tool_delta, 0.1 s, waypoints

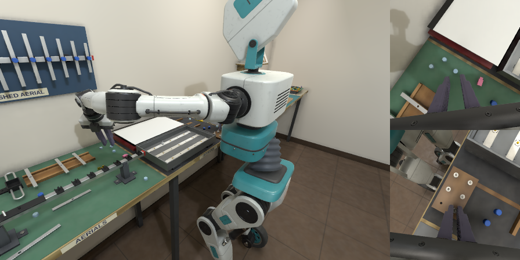R 187 479 1064, -7 98 -20, -94 0 33, 9. L -400 434 760, -1 93 38, 100 0 1, 26. Base. Camera 1306, 1 42 91, 100 -3 0

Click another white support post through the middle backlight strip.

R509509471500500502491 L501500501 B500500500
